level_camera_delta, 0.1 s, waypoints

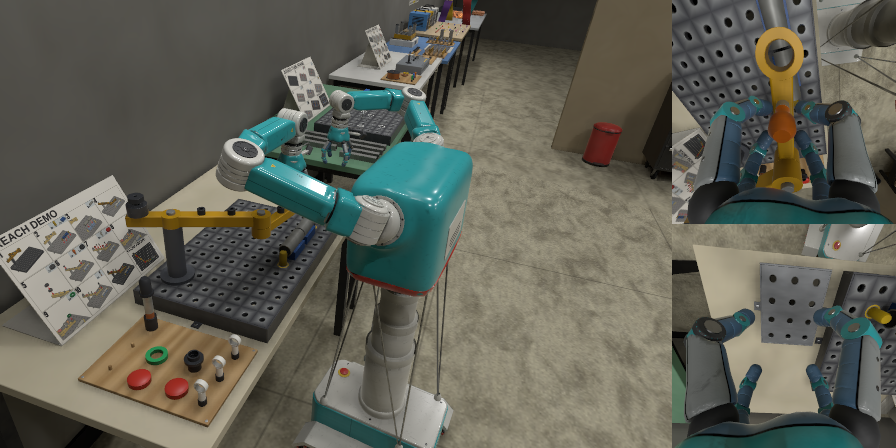R 53 689 1663, -1 100 0, -85 -1 -52, 80, tips 0 -47 123, 47 0 123, 0 47 123, -47 0 123. L -89 648 1287, 0 100 1, 98 0 22, 38, tips 0 25 123, 25 0 123, 0 -26 123, -26 0 124. Base. Camera 868, 4 50 86, 100 -7 0

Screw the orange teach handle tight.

R500500500499501500499i501500500m500500500r500500500 L500500501500468500501t500500499i500500500m500500500r500500500 B500500500
